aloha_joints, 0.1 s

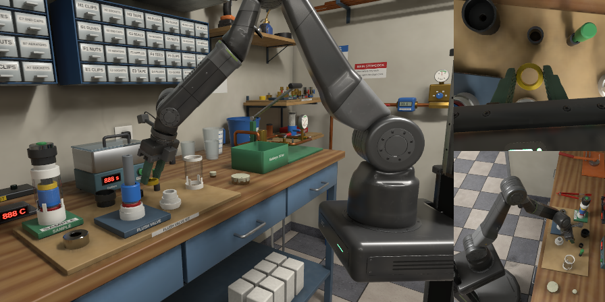R joints 7 43 89 -19 27 -143, 636 -164 83, 36 -19 -91, -47 -88 0, 39. Torso joints 499. Base. Camera 409 684 321, 1 -98 -19, -100 0 -3
[0.119, 0.745, 1.555, -0.331, 0.465, -2.503, 0.35, 0.499, 0.000, 0.000, 0.000]

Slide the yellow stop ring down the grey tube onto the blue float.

[0.080, 0.662, 1.522, -0.267, 0.575, -2.579, 0.31, 0.499, 0.000, 0.000, 0.000]
